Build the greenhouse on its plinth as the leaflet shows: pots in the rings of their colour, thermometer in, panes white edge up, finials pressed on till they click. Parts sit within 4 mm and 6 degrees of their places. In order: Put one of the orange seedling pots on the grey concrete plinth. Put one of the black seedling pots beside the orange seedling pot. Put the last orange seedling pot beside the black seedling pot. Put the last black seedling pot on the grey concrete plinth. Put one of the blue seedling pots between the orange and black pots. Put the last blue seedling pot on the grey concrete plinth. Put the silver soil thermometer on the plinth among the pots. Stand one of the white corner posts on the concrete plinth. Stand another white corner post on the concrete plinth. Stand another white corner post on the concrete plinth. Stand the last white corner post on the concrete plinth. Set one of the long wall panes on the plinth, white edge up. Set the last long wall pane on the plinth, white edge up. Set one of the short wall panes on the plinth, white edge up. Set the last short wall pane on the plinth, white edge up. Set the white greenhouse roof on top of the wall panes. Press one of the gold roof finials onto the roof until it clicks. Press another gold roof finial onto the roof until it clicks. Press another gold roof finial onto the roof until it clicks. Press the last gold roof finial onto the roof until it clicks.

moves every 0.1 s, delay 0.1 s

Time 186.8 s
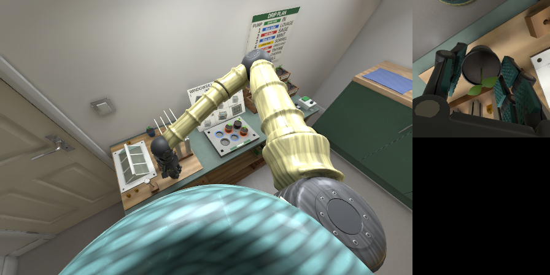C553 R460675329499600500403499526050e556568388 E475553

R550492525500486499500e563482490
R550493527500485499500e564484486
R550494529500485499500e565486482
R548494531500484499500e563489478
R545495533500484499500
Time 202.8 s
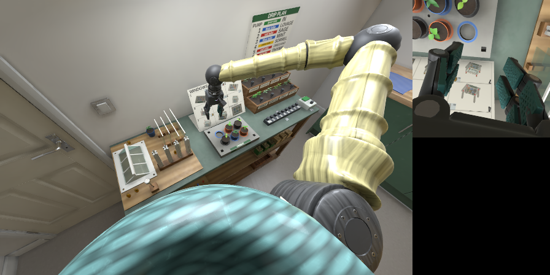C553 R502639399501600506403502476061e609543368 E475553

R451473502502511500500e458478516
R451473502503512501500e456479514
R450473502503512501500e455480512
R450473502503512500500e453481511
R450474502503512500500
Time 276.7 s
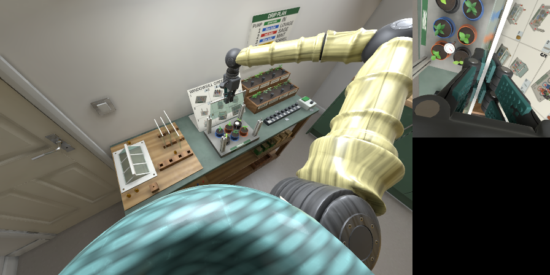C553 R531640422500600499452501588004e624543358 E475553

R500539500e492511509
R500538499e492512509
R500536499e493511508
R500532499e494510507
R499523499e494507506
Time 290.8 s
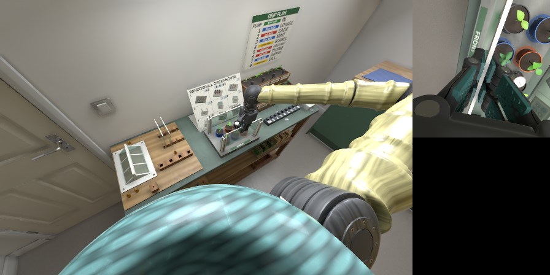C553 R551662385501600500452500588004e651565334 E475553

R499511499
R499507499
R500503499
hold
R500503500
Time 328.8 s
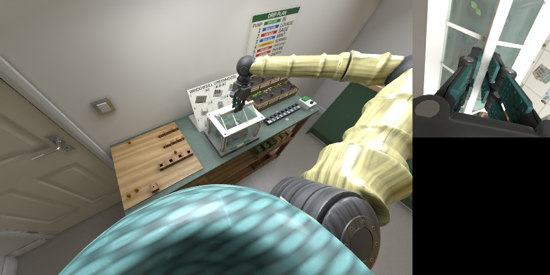C553 R541637403500600501452499588012e642554343 E475553

R499503499
R499501499
hold
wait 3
R499497500
hold
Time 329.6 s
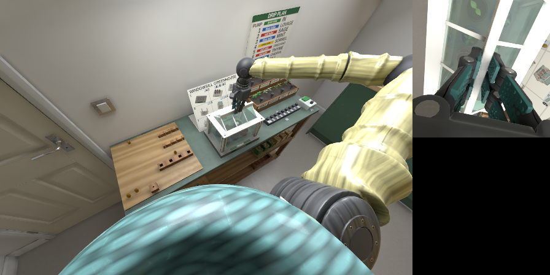C553 R541638403500600501452499588012e642554344 E475553

R499497499
hold
hold
R499503499
R500508499
R500508499
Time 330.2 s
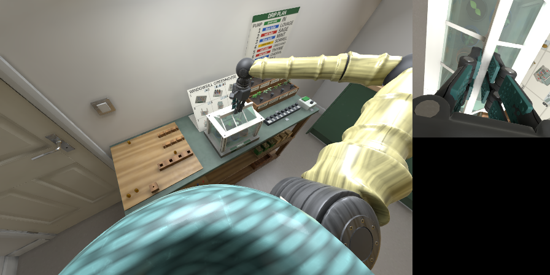C553 R541640403500600501452500588012e642554344 E475553

R499506500500500500516
R499503499
hold
hold
R500498500
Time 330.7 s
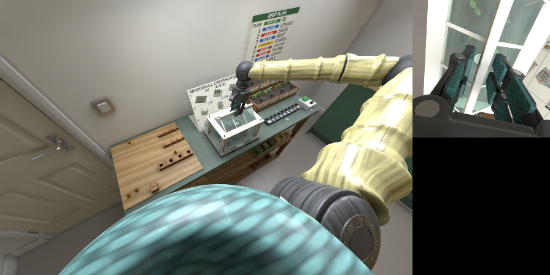C553 R541642403500600501452499588028e641554345 E475553

R500491500
R498481499
R494470496e502496497
R487464491e500493499
R475471483500499500500
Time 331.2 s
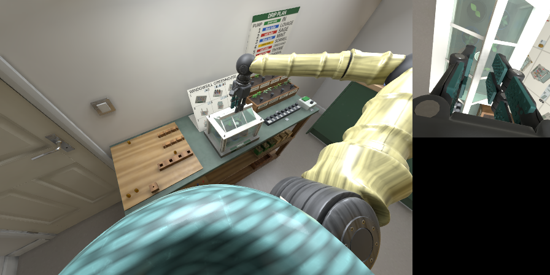C553 R538630402500600501452499588028e642553343 E475553

R463481475500497500500
R456492470500496500500
R453500468499496500500e472481522
R453506467499496500500e467483525
R453510468500496500506e464483526
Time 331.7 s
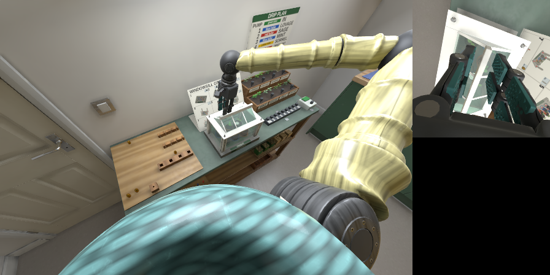C553 R516626386500600501447499585028e629542354 E475553

R454512469500495501500e460485526
R453513468499494501500e457486526
R453513468499494501500e454487526
R454513468500495501500e451489525
R454514469500494501500e448491524
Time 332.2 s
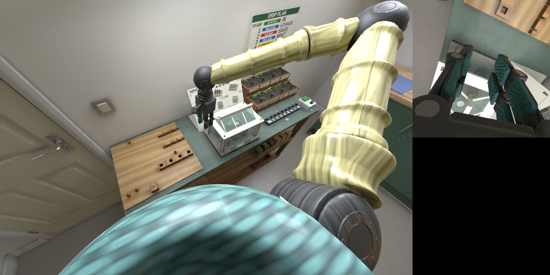C553 R492634370500600501439499579034e604534368 E475553

R454514468499494501500e446493522
R454514468499494501500e444496521
R454514469500494501500e442499519
R454514469500494501500e441501517
R455514468499494501500e439502513
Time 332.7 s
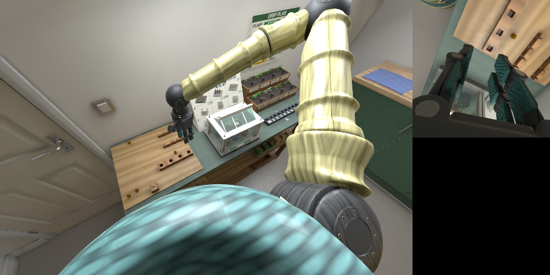C553 R468641353500600501430500572034e573531379 E475553

R455514468499493501500e437503510
R455515469500493501500e438507508
R454515469500494501500e438509506
R455516469500494501500e438511503
R455517469500494501500e439512500
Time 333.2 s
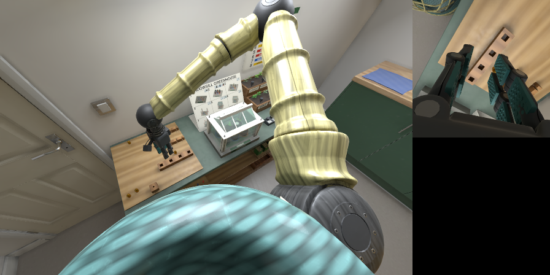C553 R444649337500600501422500563034e539534382 E475553

R455518469499495501500e439514496
R455519469499495501500e441516494
R456519469500495501500e443518492
R457521470500495501500e445520490
R457523471500496501500e445521487
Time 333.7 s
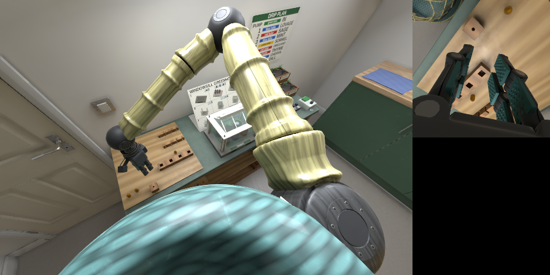C553 R421659320501600500417500556034e507542379 E475553

R457525471500496501500e448524486
R458527472500496501500e450526484
R462531474500497501500e454528483
R465534476500498501500e457529482
R474535482500498501500e467529485
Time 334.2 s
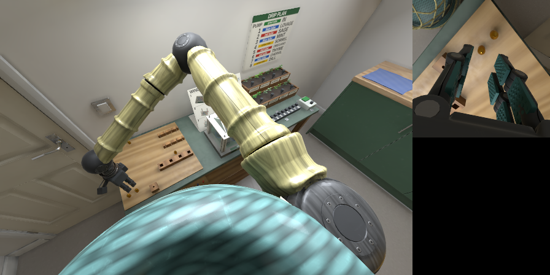C553 R400675306501600500414501551034e481557370 E475553

R482532488e477526489
R491525495e489519495
R497516498
R500509500
hold
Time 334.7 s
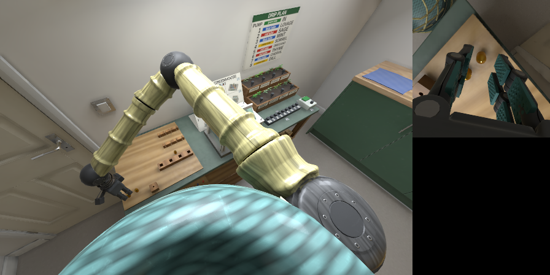C553 R395686303500600500413500550034e474565367 E475553

hold
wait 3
R500500501
hold
R500500501
hold
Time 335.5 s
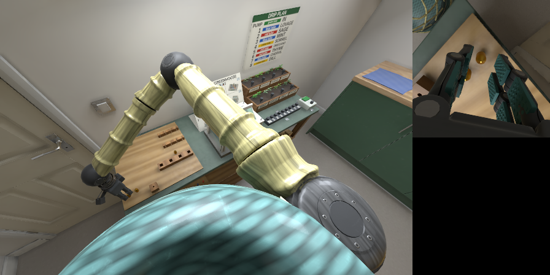C553 R395686303500600500413500550034e474565367 E475553

hold
hold
R501506500
R501513500
R500519499e497514499
R499520499e497515499
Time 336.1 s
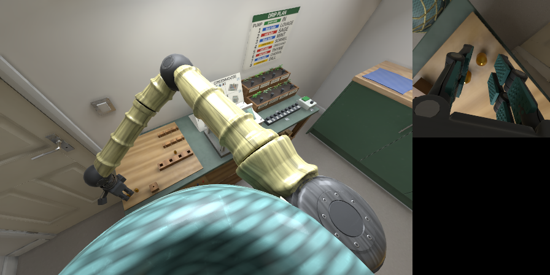C553 R395691303500600500413500550034e473568367 E475553

R500517500e496512500
R500511500e497508498
R500505500
hold
R500500500500500500466
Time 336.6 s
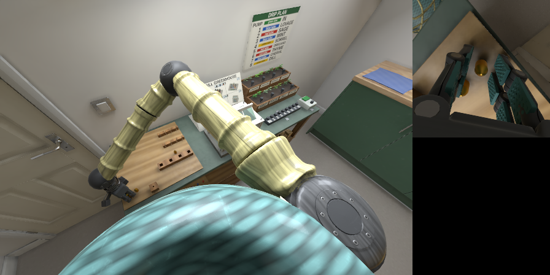C553 R395696303500600500413500550034e472571366 E475553

hold
hold
hold
hold
hold
R500498500
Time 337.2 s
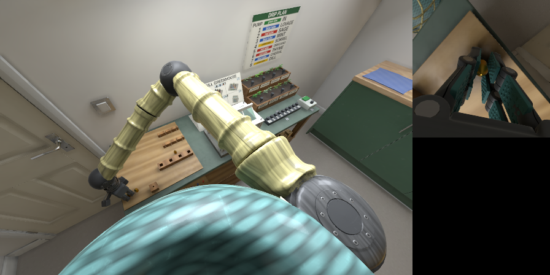C553 R395696303500600500413500550013e472571366 E475553

R500490500
R502481500
R510472505e512480507
R519466510e523475513
R529465516500499500500e533472517
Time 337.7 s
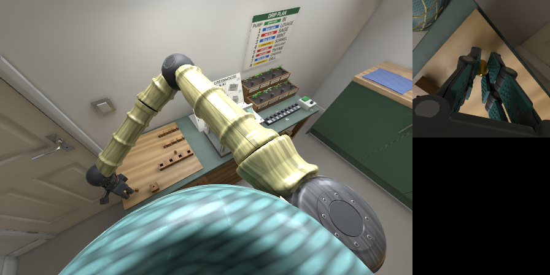C553 R400686305500600500413499550013e478564369 E475553

R537470520e539472518
R541473523500498499500e544473519
R543476523e547476518
R545478524500498499500e549477516
R545480524500498499500e549478513
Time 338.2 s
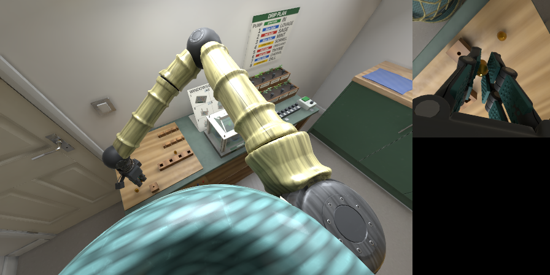C553 R421671317499600501412499547013e502549379 E475553

R545481525500497499500e551479511
R546482525500497499500e554481509
R546483525500498499500e556483507
R546483525500498499500e558484505
R546484525500497499500e559485502
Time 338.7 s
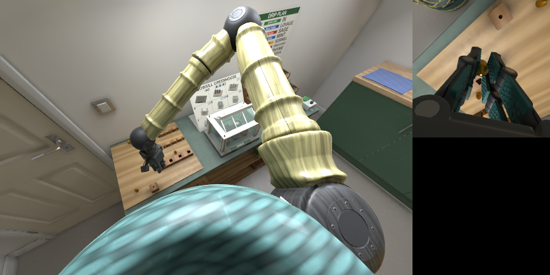C553 R445661330499600500410499543013e532539383 E475553

R546485525500497499500e560486499
R546485525500497499500e561487496
R546485525500497499500e562489493
R546486525500497499500e563491490
R547486526500497499500e565495487
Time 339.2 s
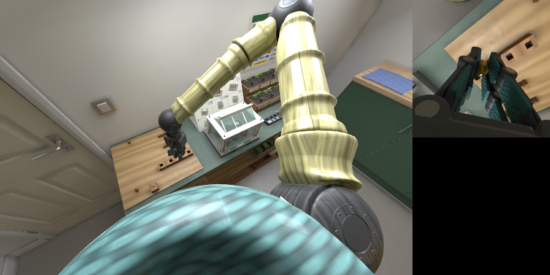C553 R470653343499600500407499537013e566533381 E475553

R547486525500497499500e564495483
R547487525501497499500e564498480
R547487526e564502477
R547487526500498499500e563505474
R548489526500497499500e561507471
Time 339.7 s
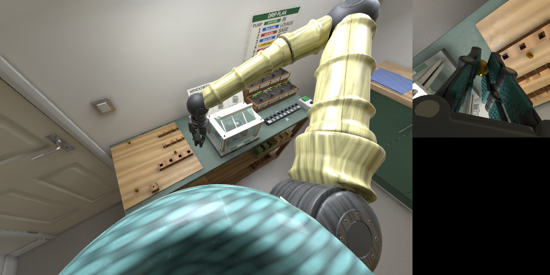C553 R495645357499600500406499533013e602533369 E475553

R548491525e558512470
R547492525500498499500e554517469
R546495525e551519468
R540501522500499498500e540520474
R532505517501499498500
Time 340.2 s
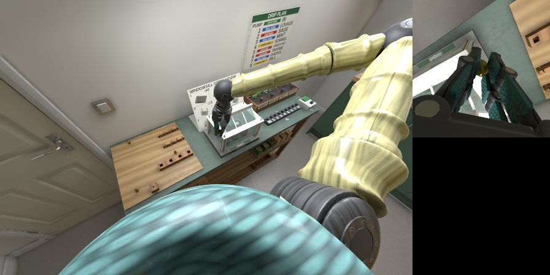C553 R519642369499600500404499530013e630543353 E475553

R519509511
R509510505
R503507501
R500502500500500500500
hold
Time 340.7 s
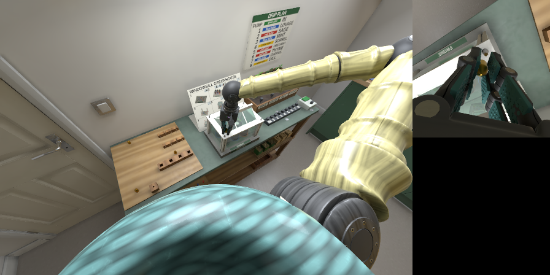C553 R524646372500600500404500529013e635546350 E475553

hold
R496502496
R494505492
R495507492
R497508495
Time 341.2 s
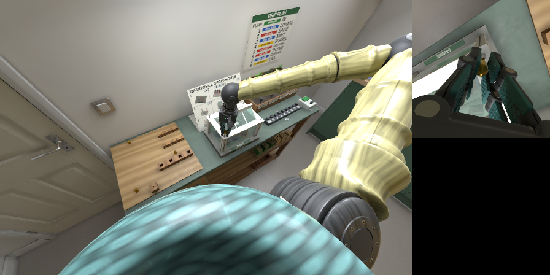C553 R523648370500600501404500529013e633546351 E475553

R498508497
R499506499
R500503500
hold
hold
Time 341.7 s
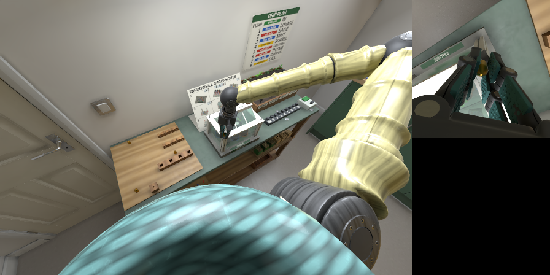C553 R523651369500600500404500529013e632546352 E475553

hold
hold
R499504499
R499509499
R499512500
R500511500
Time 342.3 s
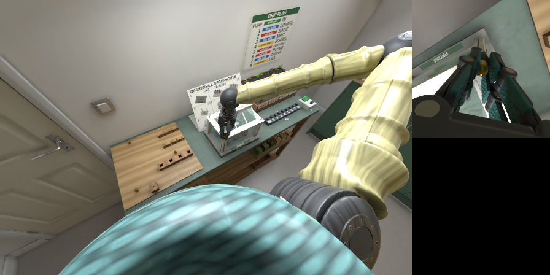C553 R522653370500600500404500529013e631546353 E475553

hold
R501508500
R500503500
R500498500e501503499
R500497500
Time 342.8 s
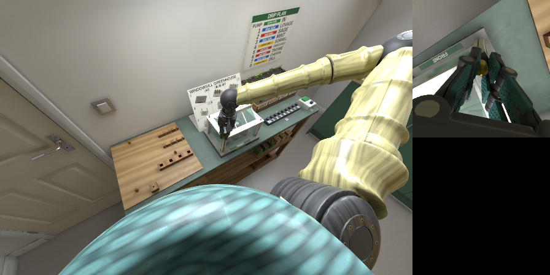C553 R522653369500600500404500529013e631547353 E475553

R500497499
hold
hold
hold
R500501500
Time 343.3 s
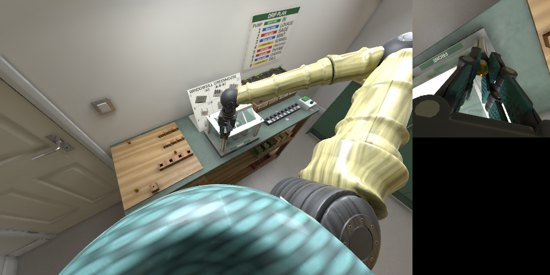C553 R522652369500600500404500529013e632547352 E475553

R500503499500500500513
hold
hold
R499500500
R499499500
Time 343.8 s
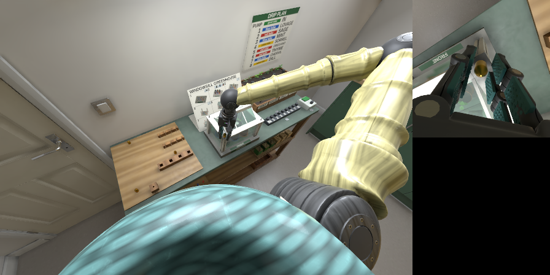C553 R522653369500600500404499529026e631547353 E475553

R499491500
R498482500
R493476500
R485474501500499500500
R470480503501497499500e472480518
